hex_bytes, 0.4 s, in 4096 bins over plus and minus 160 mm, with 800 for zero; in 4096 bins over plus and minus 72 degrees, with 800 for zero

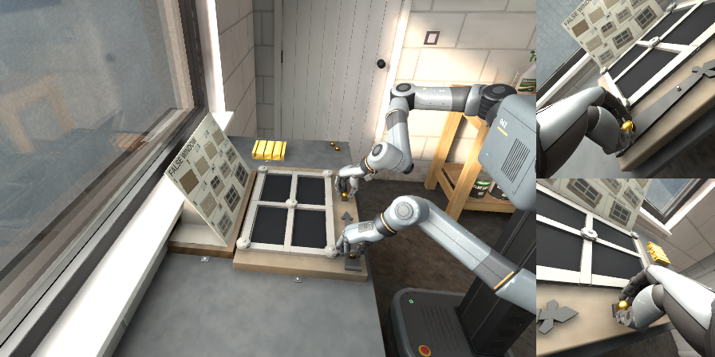R 274 689 895, 0 100 0, -75 0 66, 17, tips 17 29 123, 25 62 125, 6 63 125, -14 42 56. L 239 690 614, -2 100 0, 98 1 -22, 16, tips 17 -30 123, 25 -64 124, 6 -61 123, -13 -40 61. Base. Camera 718, -1 57 82, 100 1 0

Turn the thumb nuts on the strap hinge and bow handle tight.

7F57FD7FD7F47F78F2F9D80781A7FA7FB7F27FF8007EC7F48008008007FA80980080281ECB1FCF7ED82E8248007F380A8007F58117FF7F37E2800800800
